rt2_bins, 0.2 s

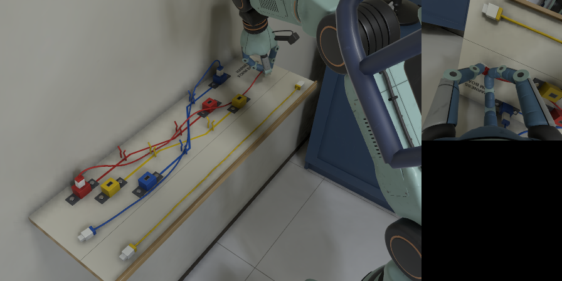R 476 -333 37, -11 -23 -97, 23 94 -25, 9, tips 0 -24 147, 7 -3 139, -6 -2 139. Base. Camera 65 558 728, 39 -60 -70, -84 -55 0

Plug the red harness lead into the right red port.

0 130 132 136 130 124 124 231 128 128 128 128 128 128 128 128 128 128 128 128
